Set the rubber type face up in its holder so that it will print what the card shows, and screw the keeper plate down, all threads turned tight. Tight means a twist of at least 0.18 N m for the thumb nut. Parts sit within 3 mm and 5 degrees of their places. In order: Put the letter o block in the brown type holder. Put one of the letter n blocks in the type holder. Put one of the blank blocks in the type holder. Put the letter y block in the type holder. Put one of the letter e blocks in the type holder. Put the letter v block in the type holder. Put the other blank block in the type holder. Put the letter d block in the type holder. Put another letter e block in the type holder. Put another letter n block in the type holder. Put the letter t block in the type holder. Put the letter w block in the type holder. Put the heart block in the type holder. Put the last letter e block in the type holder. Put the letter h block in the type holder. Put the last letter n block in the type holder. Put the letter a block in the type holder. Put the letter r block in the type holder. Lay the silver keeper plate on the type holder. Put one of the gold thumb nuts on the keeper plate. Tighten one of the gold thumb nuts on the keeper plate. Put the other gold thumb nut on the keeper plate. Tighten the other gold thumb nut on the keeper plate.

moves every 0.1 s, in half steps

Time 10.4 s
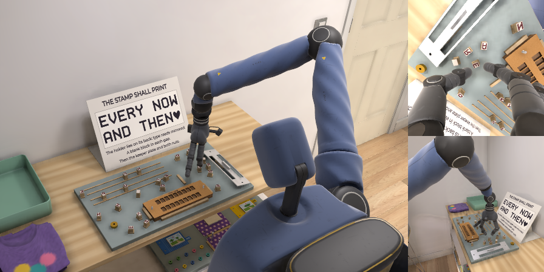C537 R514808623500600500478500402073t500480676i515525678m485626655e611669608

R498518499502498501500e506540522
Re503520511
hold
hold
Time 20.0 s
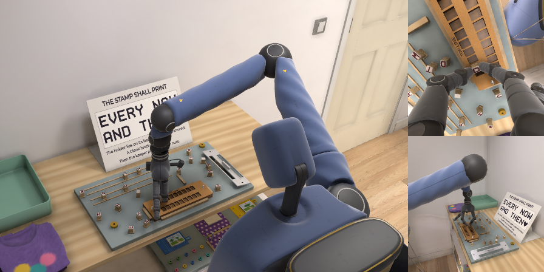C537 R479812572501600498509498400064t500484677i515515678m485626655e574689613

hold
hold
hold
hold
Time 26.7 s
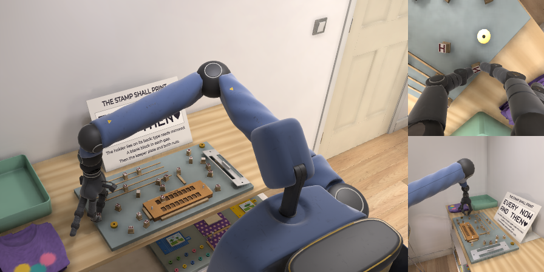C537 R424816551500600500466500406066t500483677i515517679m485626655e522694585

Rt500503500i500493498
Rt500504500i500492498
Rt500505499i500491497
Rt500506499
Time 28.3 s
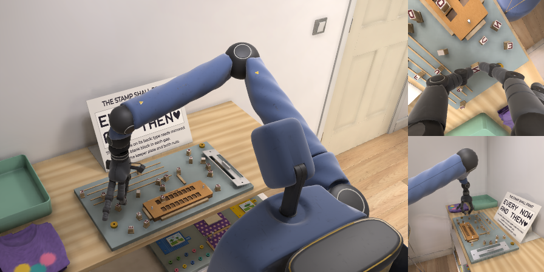C537 R449804561499600500483499402064t500484677i515515679m485626655e544682596

R592498537498480499500e582490541
R592498537499480497500
R593498535499480497500
R593498535498480499500
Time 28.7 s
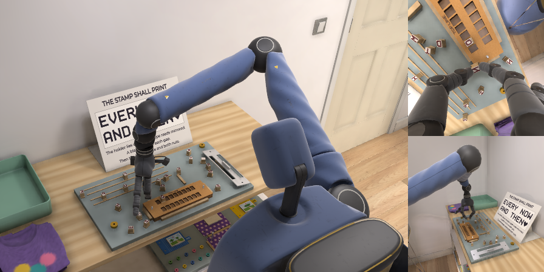C537 R469804569500600499498499400064t500484677i515515679m485626655e563679604

R590498536500482500500e587494529
R573500529501486498500e569492520
R553504520499488497500e547500514
R527524508e518516512
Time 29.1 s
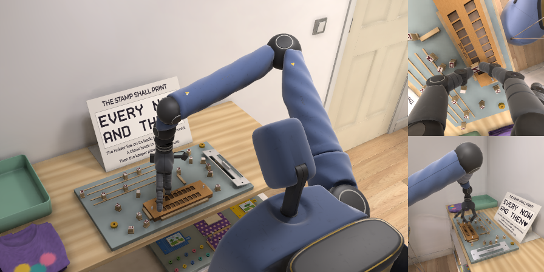C537 R483805575499600498508499400064t500484677i515515679m485626655e579678609

R509540500
R501530498
R498508499
hold
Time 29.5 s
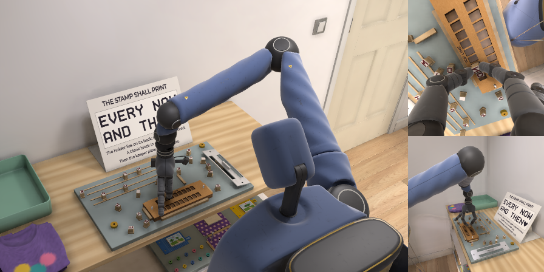C537 R484810575500600498508498400064t500484677i515515679m485626655e578682610

hold
hold
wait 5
R497498496
hold
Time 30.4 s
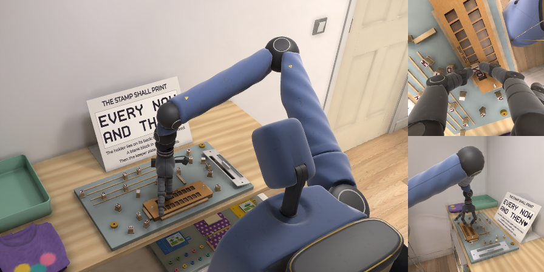C537 R483810575500600498508498400064t500484677i515515679m485626655e578682610

hold
hold
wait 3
R499500497501502498500
R501502498502504496500
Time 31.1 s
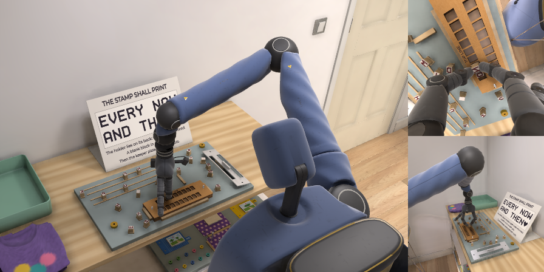C537 R483810575501600499507499400064t500484677i515515679m485626655e577682610

R499502497
R499502497
R499504497
R501504498
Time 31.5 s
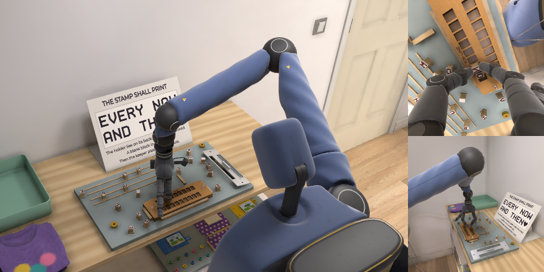C537 R483811575502600499506499400064t500484677i515515679m485626655e576682610

R499504497
R499506497
R499506497
hold
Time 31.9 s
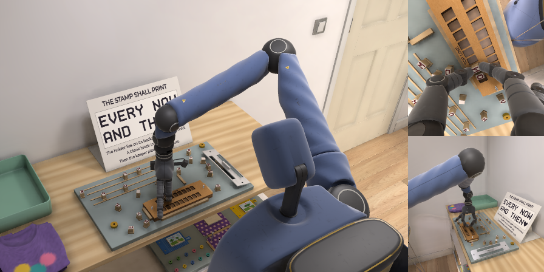C537 R483813575502600499506499400064t500484677i515515678m485626655e576683611

hold
hold
hold
hold
Rt500493500i500507500
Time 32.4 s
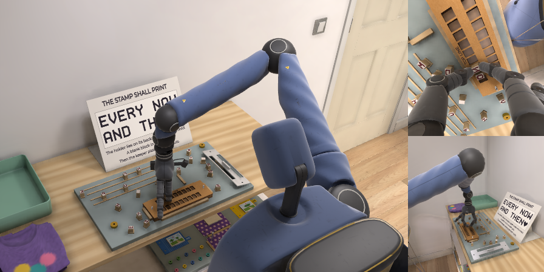C537 R483813575502600499506499400064t500484677i515515678m485626655e576683611

Rt500489500i500507499
Rt500490499
Rt500497500i500507500
Rt500504500i500504500
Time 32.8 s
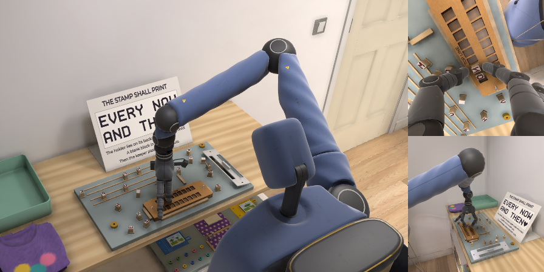C537 R483813575502600499506499400078t500474676i515523678m485626655e576683611

Rt500506501
hold
hold
hold
R499478497
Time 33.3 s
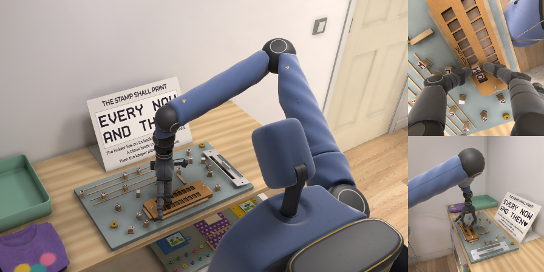C537 R483813575502600499506499400073t500480677i515525678m485626655e576683611

R496460498
R483462502500510500500
R465478506500520500500
R439490515500534500500e457508490
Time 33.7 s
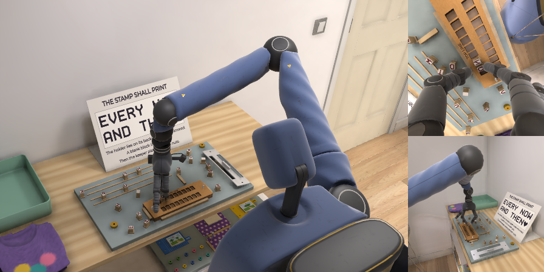C537 R481807576501600499501499400073t500480677i515525678m485626655e575681609

R419496519502546501500
R411498521504550502500
R416500520504548502500
R433506513502538501500
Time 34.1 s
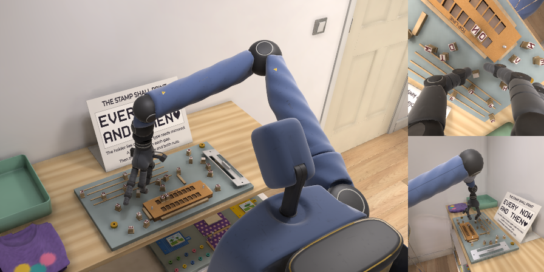C537 R462806581501600499465500406073t500480677i515525678m485626655e562684606

R457516508502526501500
R479520505504514502500
R493516501
R499510497
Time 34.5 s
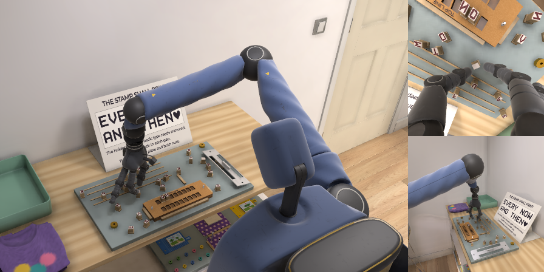C537 R456810583500600500453500412073t500480677i515525678m485626655e557689606

hold
hold
hold
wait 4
R500506500
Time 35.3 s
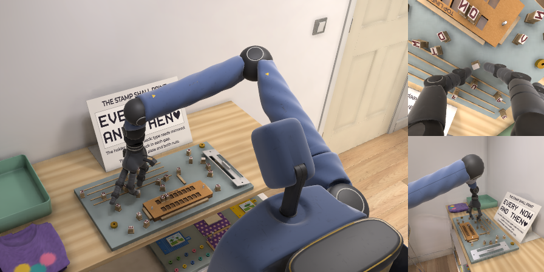C537 R456811583500600500454500411073t500480677i515525678m485626655e557689606

R498514504500498500500e498508504
R499520502e495514504
R498518499e495514504
R500514496e496512503
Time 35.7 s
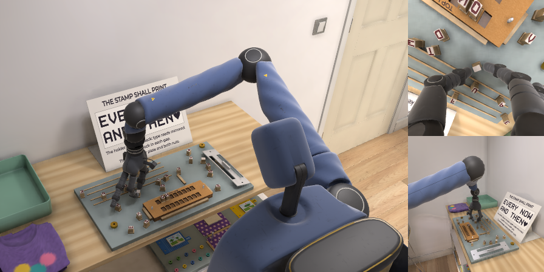C537 R456815583500600500454500411073t500480677i515525678m485626655e556691607

R498508495
R501504494
hold
hold
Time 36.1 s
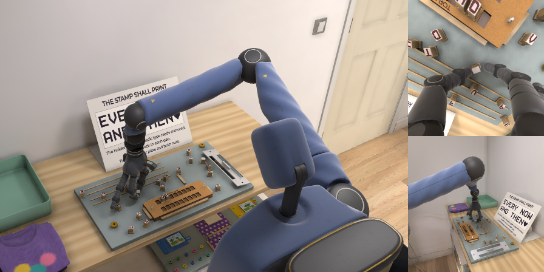C537 R456816583500600500454500411073t500480677i515525678m485626655e556691607

hold
Rt500504500i500493501
hold
Ri500492500
Ri500494500
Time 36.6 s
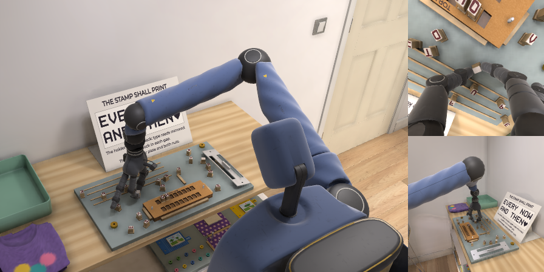C537 R456816583500600500454500411067t500483677i515518679m485626655e556692607

hold
Rt500502499i500494499
Rt500503499i500492498
Rt500505498i500491497
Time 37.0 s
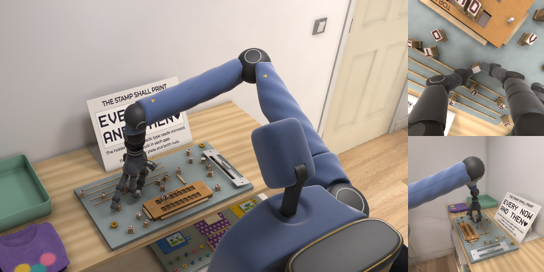C537 R456816583500600500454500411066t500483677i515516679m485626655e556692607

Rt500506497i500491496
Rt500507497
Rt500507497i500492496
hold
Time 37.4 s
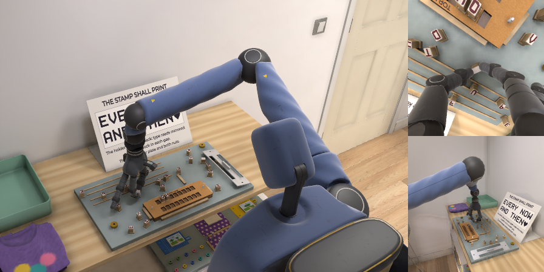C537 R456816583500600500454500411064t500484676i515515678m485626655e556692607

R499492497
R499462497
R501434498
R514434496500492500500
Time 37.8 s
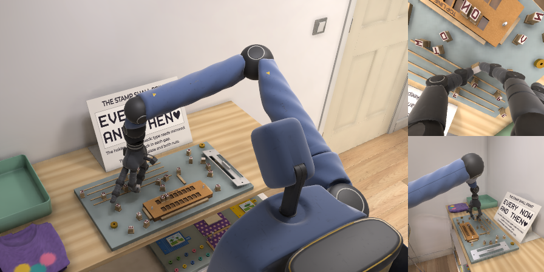C537 R457807583500600500455500411064t500484676i515516678m485626655e558688606

R533454491498482499500
R561476488498468499500e553474511
R588490485498456499500e571474516
R601498483498450499500e579480518
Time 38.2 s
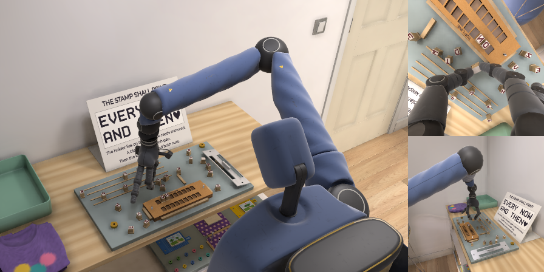C537 R472803580500600500480500402064t500484676i515516678m485626655e569681607

R597498481498452499500e577486517
R580500483498460499500e563492514
R558504486498470499500e544498511
R532524492499482497500e517514511
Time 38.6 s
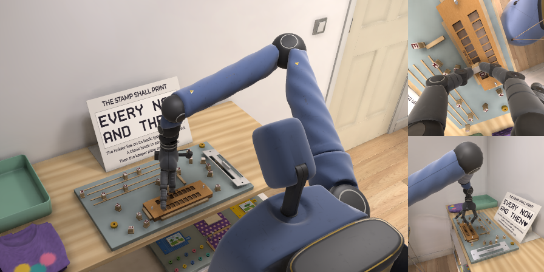C537 R487804578500600499507499400064t500484676i515516678m485626655e583678610

R511540497499494497500e496528511
R499532497e492524510
Re497512505
hold
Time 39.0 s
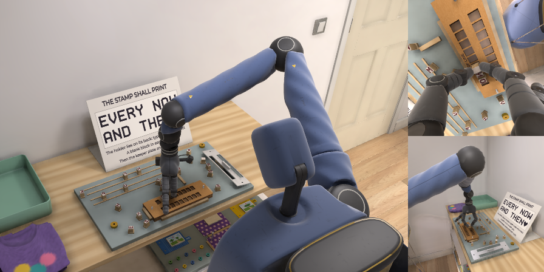C537 R487810578501600499508499400064t500484676i515516678m485626655e582682611

hold
hold
hold
hold
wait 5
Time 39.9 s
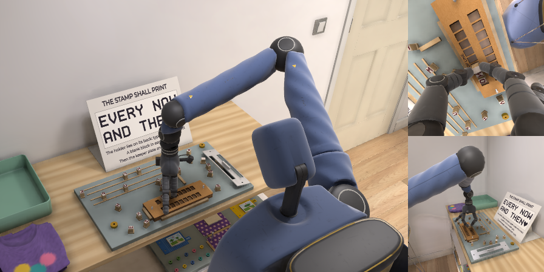C537 R488810578501600499508499400064t500484676i515516678m485626655e582682612

R498502499496500498500
R497506501496502495500
R497506501
R498504499499500497500
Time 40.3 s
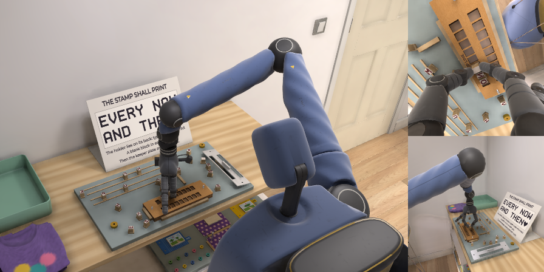C537 R487811578503600496507496400064t500484676i515516678m485626655e581683612

R499504497
R499504497
R499504497
R499504497
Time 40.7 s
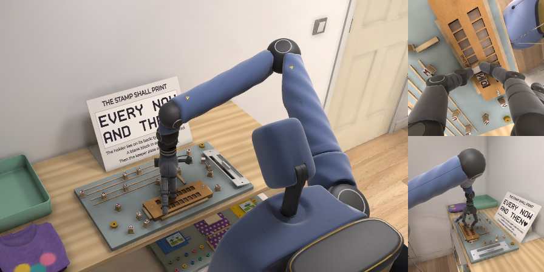C537 R487813578503600496507496400064t500484676i515516678m485626655e580684612

R499504497
hold
hold
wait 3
Rt500492501i500507499
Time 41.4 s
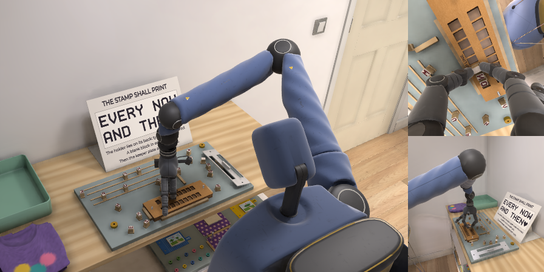C537 R487813578503600496507496400064t500484676i515516678m485626655e580684612

Rt500488502
Rt500486502i500507499
Rt500488502i500507501
Rt500499500i500503501
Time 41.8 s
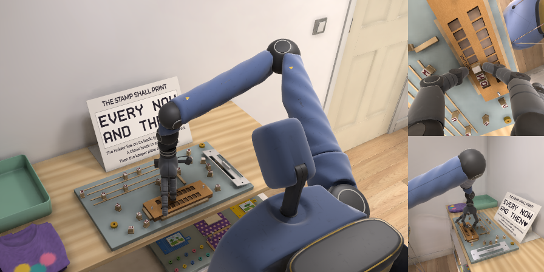C537 R487813578503600496507496400082t500471678i515523677m485626655e580684612

Rt500507499
Rt500509499
Rt500507499
hold
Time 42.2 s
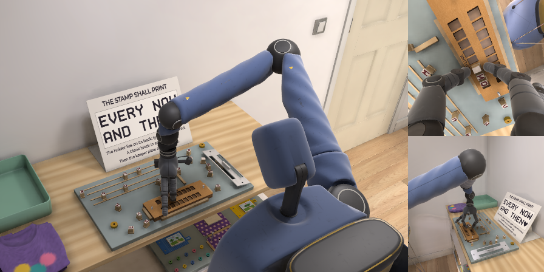C537 R487813578503600496507496400076t500477677i515525678m485626655e580684612

Rt500506499
Rt500508498
Rt500510497
R500494496t500511496
R501478494t500511495
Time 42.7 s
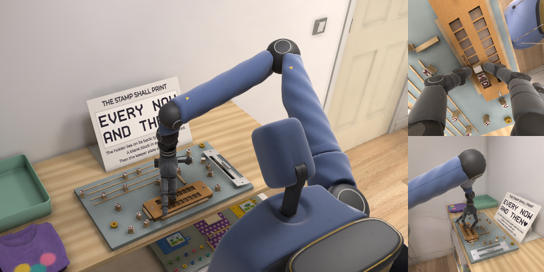C537 R487813578503600496507496400073t500480677i515525678m485626655e580684612

R502462496t500510494e515478494
R506460510500504500500
R511472529500510500500t500502499
R519486561500516500500t500493503
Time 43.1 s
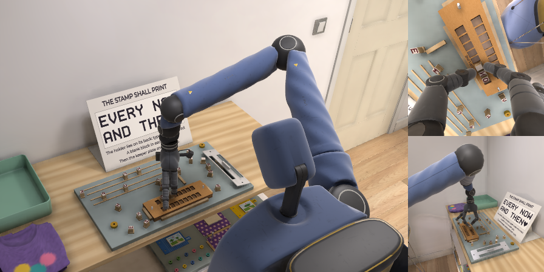C537 R488807580503600497505497400064t500489672i515525678m485626655e584680611

R525496582502522501500t500492504
R529498589502524501500t500493503e550510514
R529496589503524499500
R528496586504524500500
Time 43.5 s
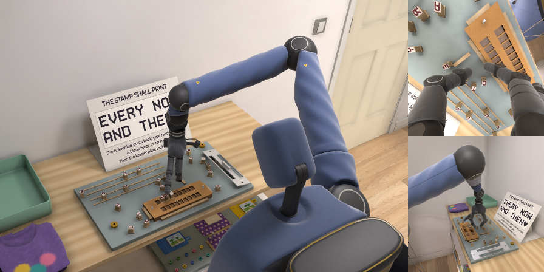C537 R494806600502600497487497401072t500480676i515525678m485626655e595682614

R528498586504524500500
R529498589504524502500e538512510
R530498590504524502500
R529498589504524500500
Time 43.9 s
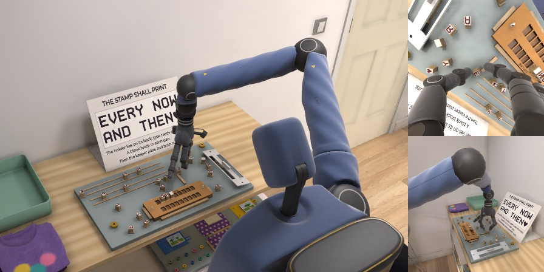C537 R500806617501600498472498404073t500480676i515525678m485626655e604684616

R526500585504522500500
R521508566504518500500
R515516543502512501500
R506518519502506501500
